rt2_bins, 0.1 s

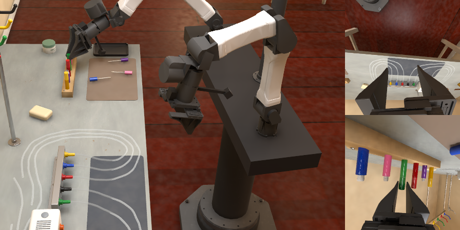R 672 -240 86, 85 39 -36, -42 91 -2, 20. L 361 360 198, 28 2 -96, -8 100 0, 75. Camera 713 1489 1163, -21 -76 -62, -97 22 5

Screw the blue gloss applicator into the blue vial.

0 128 127 128 128 128 132 186 128 128 128 128 128 128 0
